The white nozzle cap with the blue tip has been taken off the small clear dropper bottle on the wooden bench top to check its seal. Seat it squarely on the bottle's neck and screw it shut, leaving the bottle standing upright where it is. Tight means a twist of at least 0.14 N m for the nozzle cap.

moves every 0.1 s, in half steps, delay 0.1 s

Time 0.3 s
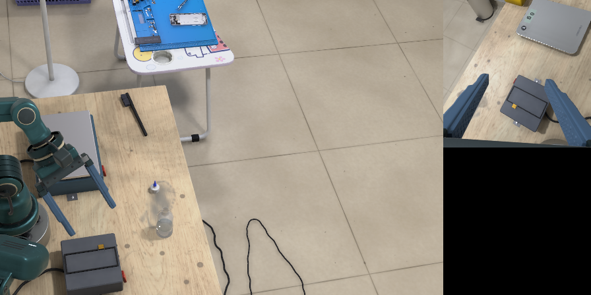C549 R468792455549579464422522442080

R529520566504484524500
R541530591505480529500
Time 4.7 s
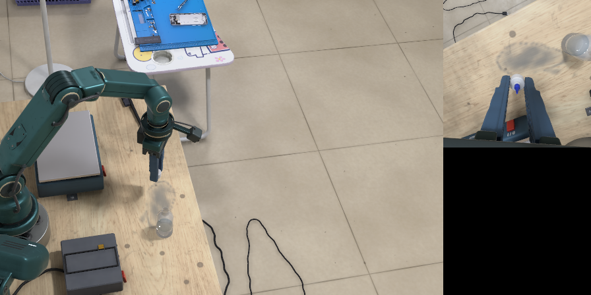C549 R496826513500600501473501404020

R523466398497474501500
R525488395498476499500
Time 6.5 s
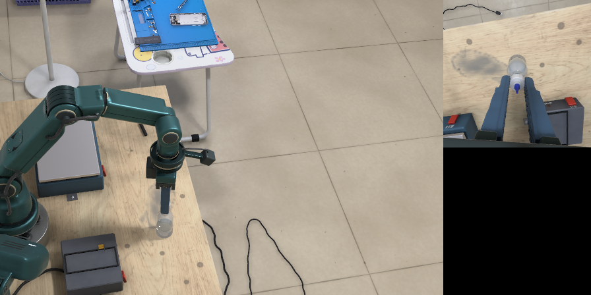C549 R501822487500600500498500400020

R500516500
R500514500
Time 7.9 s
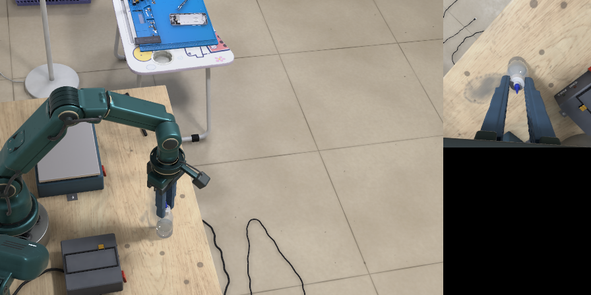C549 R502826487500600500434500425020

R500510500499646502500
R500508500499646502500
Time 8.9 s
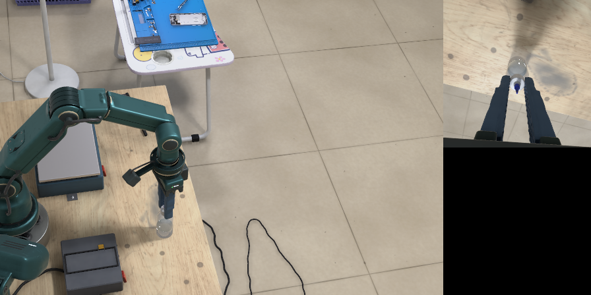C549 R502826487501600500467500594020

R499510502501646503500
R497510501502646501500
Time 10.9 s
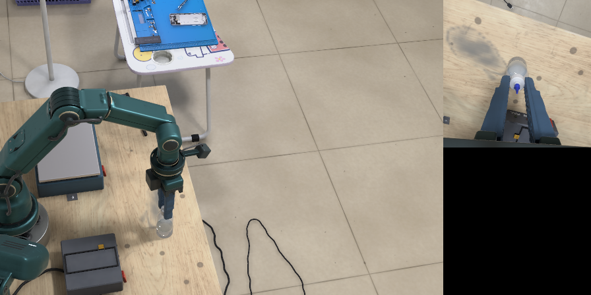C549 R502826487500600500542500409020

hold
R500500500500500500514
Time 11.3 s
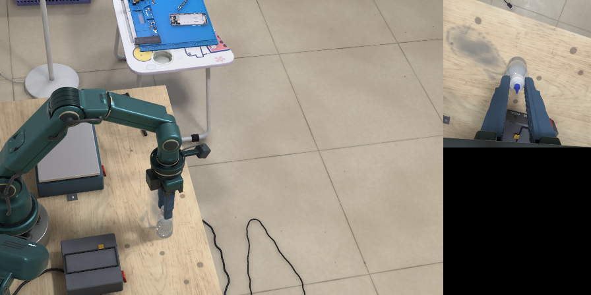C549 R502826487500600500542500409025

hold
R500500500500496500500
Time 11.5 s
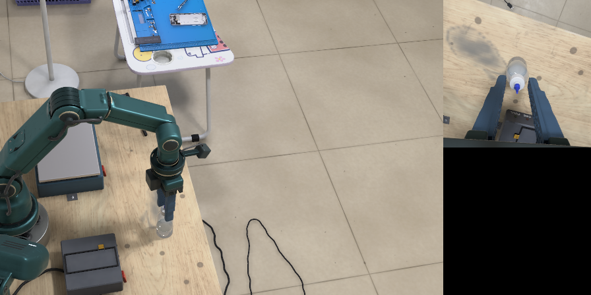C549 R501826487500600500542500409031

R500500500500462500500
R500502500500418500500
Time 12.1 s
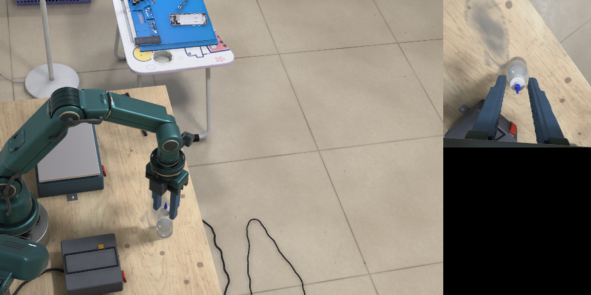C549 R501826487500600500589500454031

R500498500500356500500
R500500500500356500500
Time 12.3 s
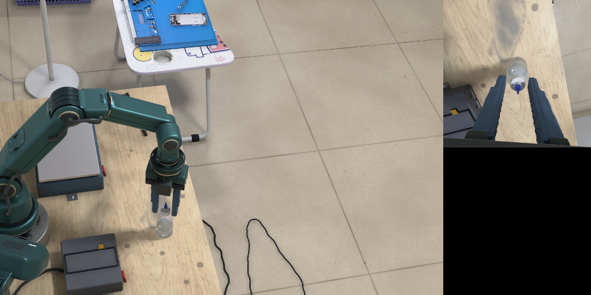C549 R501826487500600500600500494031

R500500500500356500500
R500500500500356500500
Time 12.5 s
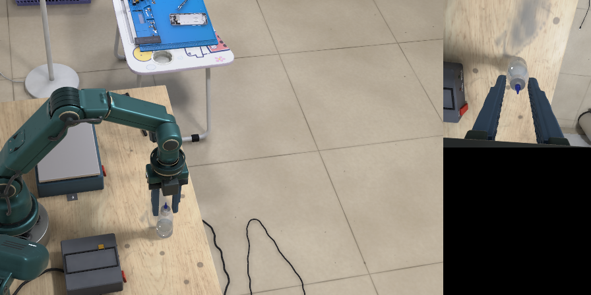C549 R501826487500600500594500535031

R500500500500356500500
R500500500500356500500
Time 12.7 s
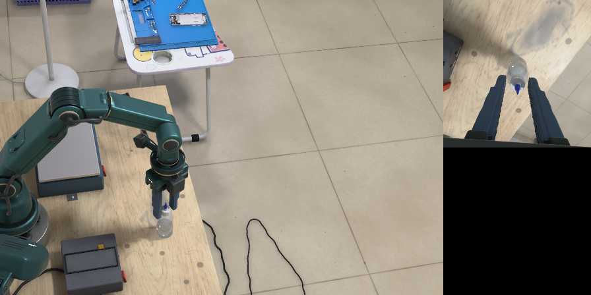C549 R501826487500600500572500570031

R500500500500356500500
R500500500500356500500
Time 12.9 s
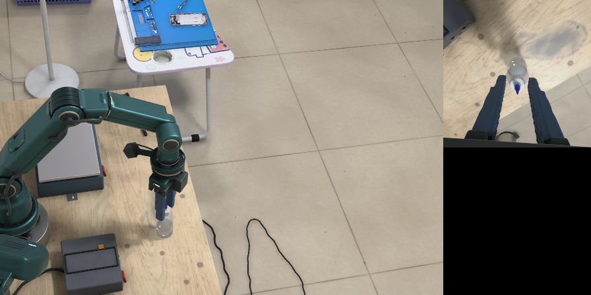C549 R501826487500600500537500593031

R500500500500356500500
R500500500500356500500
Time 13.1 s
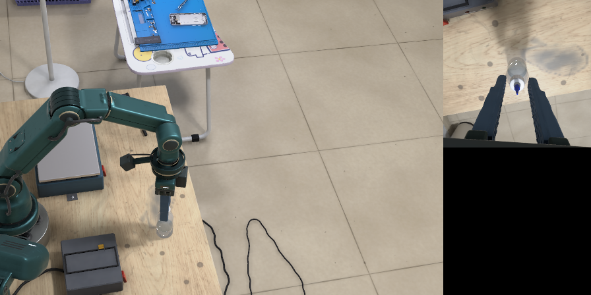C549 R501826487500600500497500600031

R500500500500356500500
R500500500500360500500
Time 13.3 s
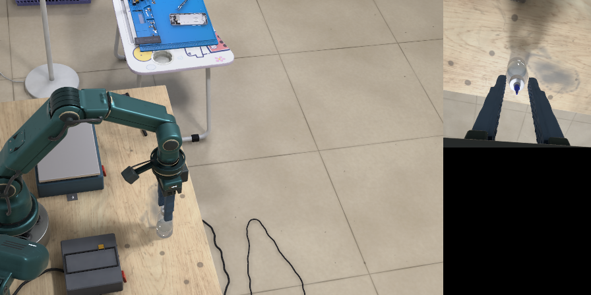C549 R501826487500600500457500590031

R500500500500390500500
R500500500500428500500
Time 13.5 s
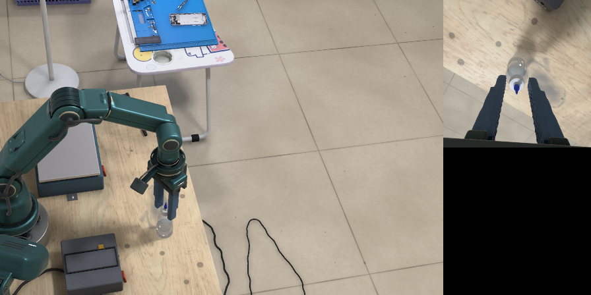C549 R501826487500600500425500566031

R500500500500466500500
hold
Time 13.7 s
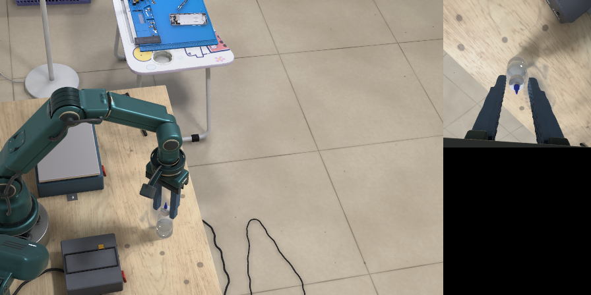C549 R501826487500600500413500550031

hold
R500500500500500500469
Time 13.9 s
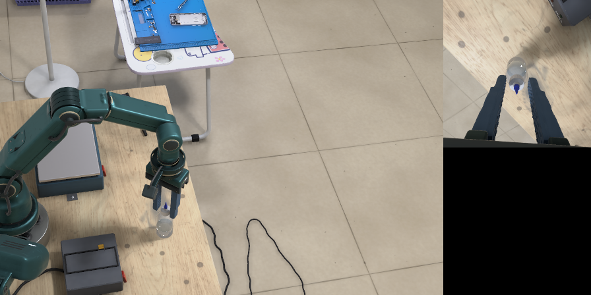C549 R501826487500600500412500548031

hold
hold
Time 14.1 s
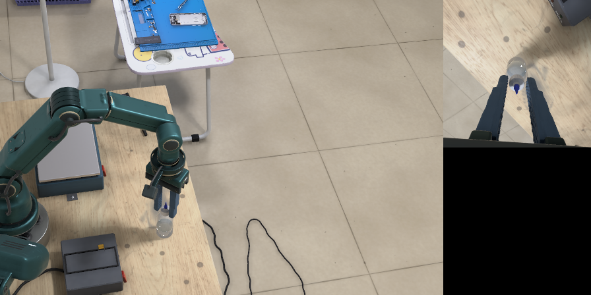C549 R502826487500600500412500547020

hold
hold
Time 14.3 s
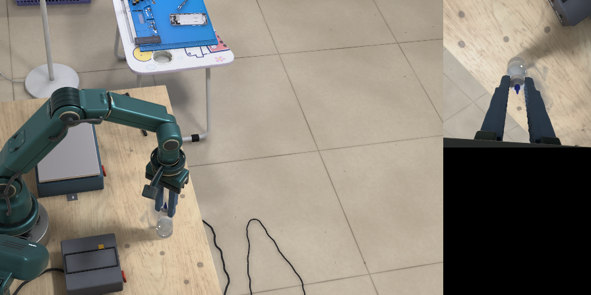C549 R501826487500600500412500548020

R500504500500512500500
R500508500500530500500
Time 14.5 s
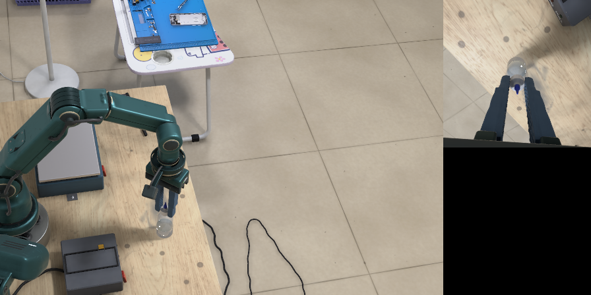C549 R501826487500600500412500548020

R500510500500562500500
R500510500500592500500
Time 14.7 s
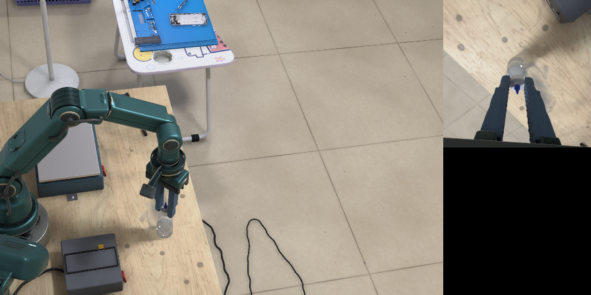C549 R502826487500600500417500556020

R500510500500614500500
R500510500500624500500
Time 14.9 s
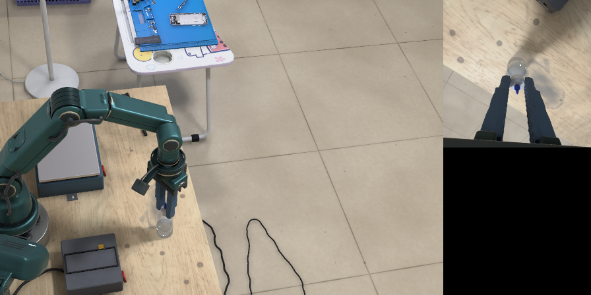C549 R502826487500600500435500576020

R500510500500628500500
R500512500500628500500
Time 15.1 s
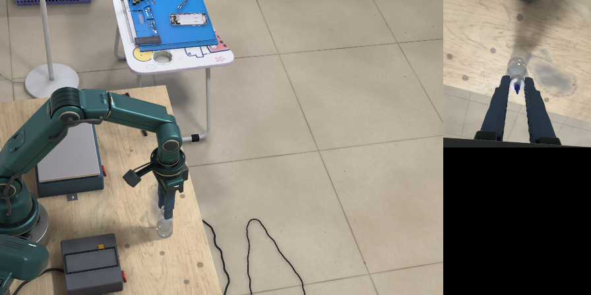C549 R502826487500600500465500594020

R500514500500628500500
R500514500499628502500
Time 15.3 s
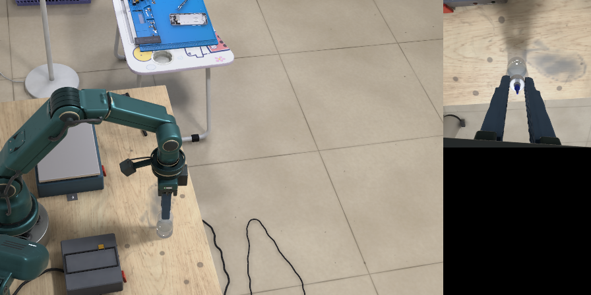C549 R502826487500600500501500600020

R500516500499628502500
R498516499499628502500
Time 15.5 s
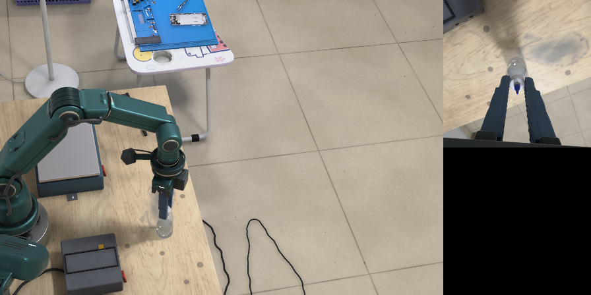C549 R502826487500600500537500593020

R497518501500628500500
R497520501500630500500
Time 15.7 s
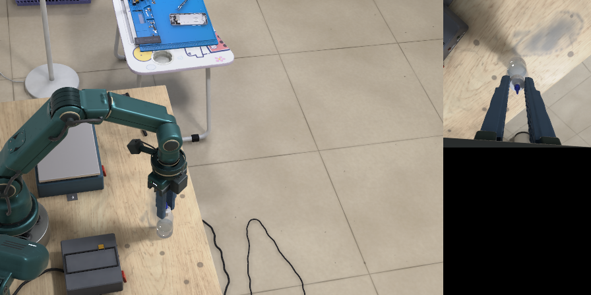C549 R502826487500600500568500574020

R497520501500630500500
R498522499501630503500
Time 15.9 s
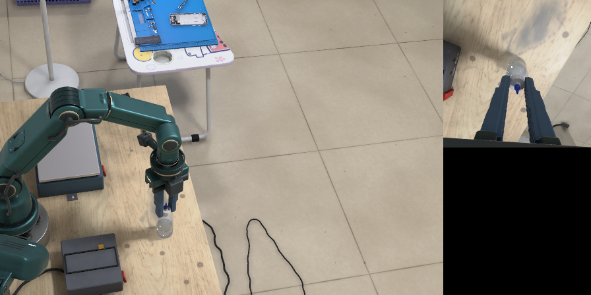C549 R502827487501600500590499544020

R497522501501628503500
R497524501501626503500
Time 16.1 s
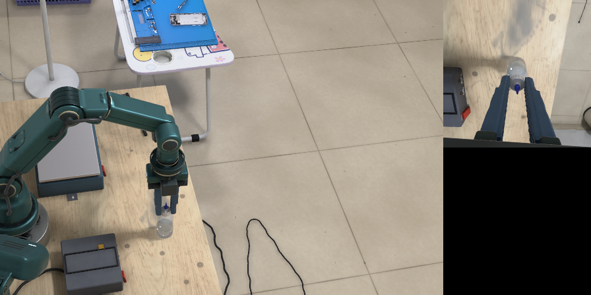C549 R502827487501600500600499509020

R497524501501596503500
R497524501502556501500
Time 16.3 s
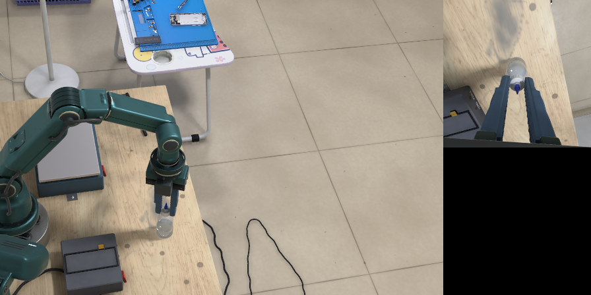C549 R502827487501600500596499474020

hold
hold
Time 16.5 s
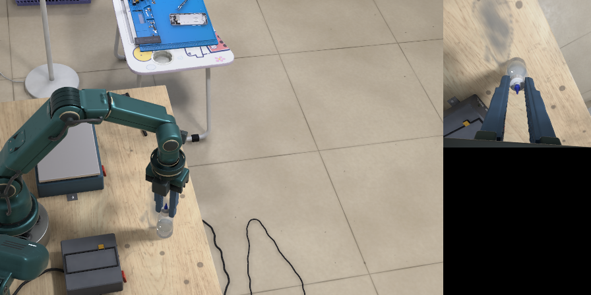C549 R502827487501600500592499460020

hold
R497524501501522503500
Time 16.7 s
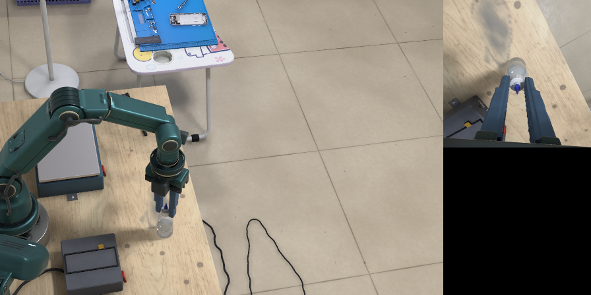C549 R502827487501600500591499459020

R497524501501544503500
R497524501501556503500
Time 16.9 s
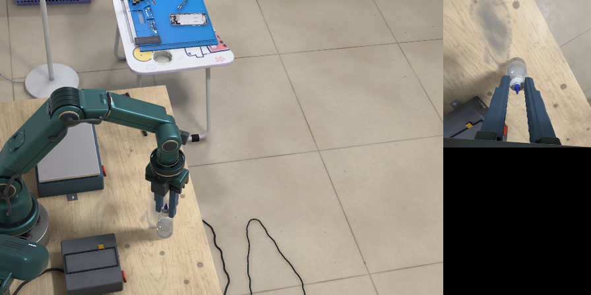C549 R502827487501600500589499454020

R497524501501558503500
R497524501499552502500
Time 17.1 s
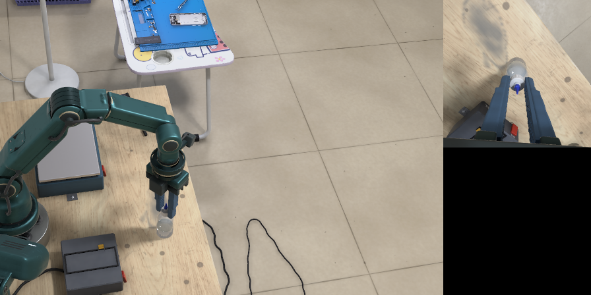C549 R502827487501600500580499440020

R497524501499548502500
R497524501499536502500
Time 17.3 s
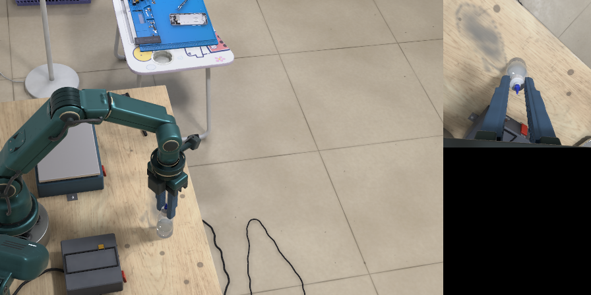C549 R502827487501600500571499429020

R500500500500498500500
hold
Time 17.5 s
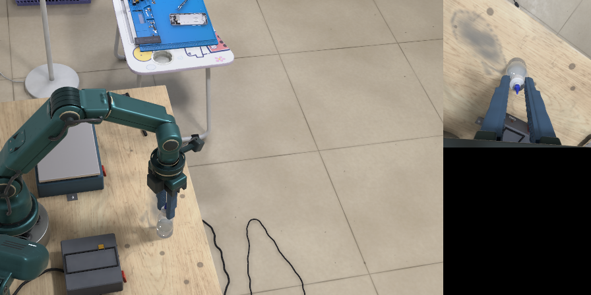C549 R502827487501600500564499423020

R500500500500484500500
hold
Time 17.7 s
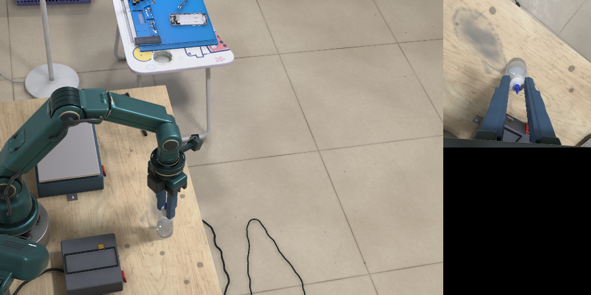C549 R502827487501600500568499427020

hold
R500500500500500500516
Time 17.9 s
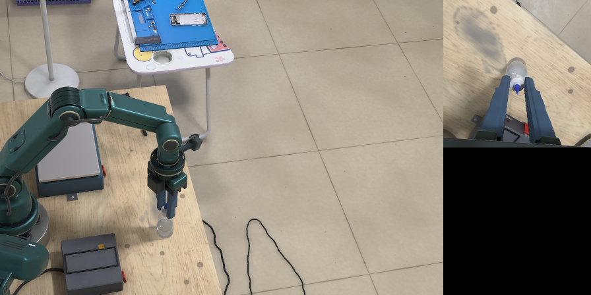C549 R502827487501600500569499428020

hold
hold
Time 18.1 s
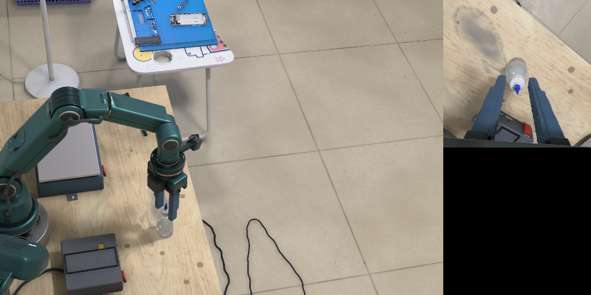C549 R502827487501600500569499428036

hold
R500498500500500500516
